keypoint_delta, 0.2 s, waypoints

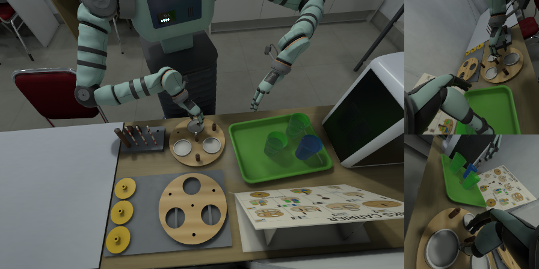R -56 664 485, 1 100 -2, 76 -1 -65, 27, tips 13 20 104, 20 60 105, 6 59 105. L 194 553 490, 0 100 0, 65 0 76, 81, tips 13 10 103, 18 -89 104, 3 -89 105. Base. Camera 756, -4 85 53, 100 4 0

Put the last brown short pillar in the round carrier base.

R448502498495499504502499499t500500500i500499500m500500500 L500500500500500500500500500t500500500i500500500 B500500500
